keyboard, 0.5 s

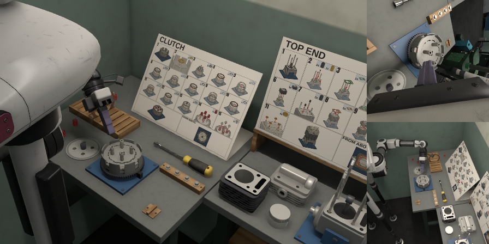R -175 730 928, 40 75 -52, 46 -66 -60, 0. Base. Camera 1643, 4 59 80, 100 -6 0

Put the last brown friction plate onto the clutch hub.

> d17 r3 s5 i27 e11 j16
